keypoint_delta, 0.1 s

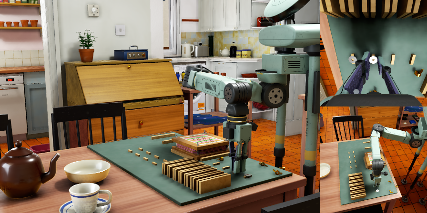R 246 413 1241, 0 100 0, -52 0 85, 19. Base. Camera 1199, 0 16 99, 100 2 0

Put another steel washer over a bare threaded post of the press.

R496479505497500505502500497 B500500500
